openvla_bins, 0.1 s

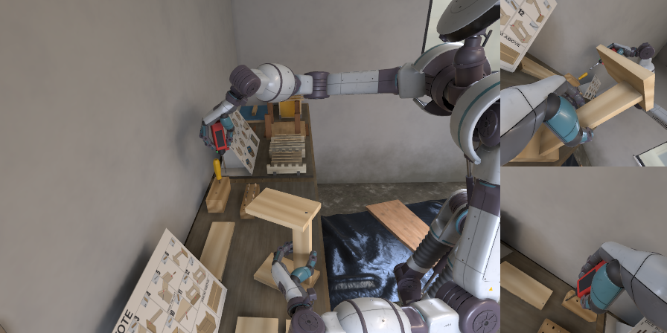R -114 -83 1197, 9 86 50, -99 4 9, 35, tips 7 28 151, 31 79 154, 7 88 155. L 155 258 977, 55 -44 71, 83 21 -52, 48, tips 22 -24 153, 30 -93 155, 5 -93 155. Base. Camera 1704, -9 -87 -49

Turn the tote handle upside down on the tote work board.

122 134 145 129 136 132 44 128 128 128 128 128 128 128 128 128 128 128 128 128 128 128 73 128 128 128 128 128 128 128 128 128 128 128 128
